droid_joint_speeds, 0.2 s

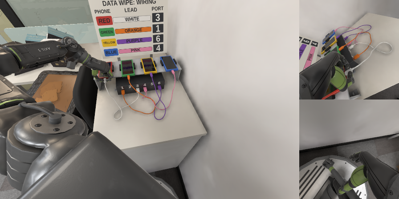R joints -17 3 -2 25 28 0 65, 43 -219 411, 13 57 -81, 9 -82 -57, 96, tips 15 -12 123, 21 106 124, 4 106 125, -13 107 122, -28 104 102. L joints 54 101 -70 86 -47 58 108, 344 543 985, -1 0 -100, -73 68 1, 3, tips 19 -33 107, 19 -56 109, 7 -45 63, -10 -43 56, -22 -42 51. Torso joints 470. Base. Head 37 50. Camera 80 47 1434, 52 38 -77, 60 -80 0

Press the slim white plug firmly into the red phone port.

[0.00, 0.00, 0.01, 0.00, -0.01, 0.00, -0.01, 0.00, 0.000, 0.000, 0.000, 0.000, 0.000, 0.000, 0.000, 0.000, 0.000, 0.000, 0.000, 0.000, 0.000, 0.000, 0.000, 0.00, -0.02, 0.01, -0.04, 0.00, 0.02, -0.01, 1.00, 0.000, 0.000, 0.000, 0.000, 0.000, 0.000, 0.000, 0.000, 0.000, 0.000, 0.000, 0.000, 0.000, 0.000, 0.000, 0.000, 0.000, 0.000, 0.00, 0.00, 0.00]
